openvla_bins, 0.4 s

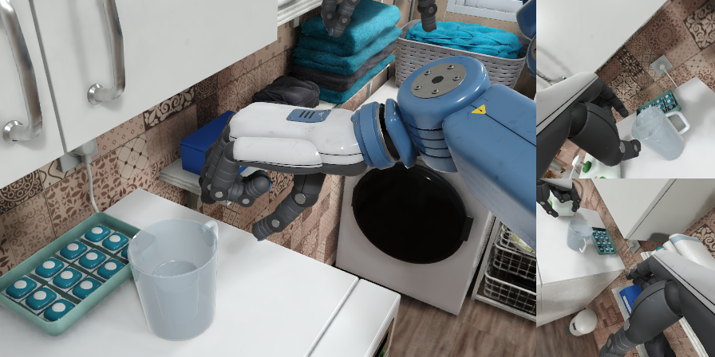R 192 -260 880, -1 84 55, -99 7 -13, 136, tips 21 -15 175, 30 148 177, 6 149 178, -18 150 173, -40 147 146. L -37 36 638, -44 71 55, 83 55 -4, 33, tips 21 -29 176, 22 -104 178, 9 -62 105, -14 -57 94, -30 -55 84. Camera 607, 1 -83 -55

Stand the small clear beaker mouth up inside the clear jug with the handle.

128 128 128 128 128 128 255 128 128 128 128 128 128 128 128 128 128 128 128 128 128 128 138 128 123 128 128 128 62 128 128 128 128 128 128 128 128 128 128 128 128 128 128 128
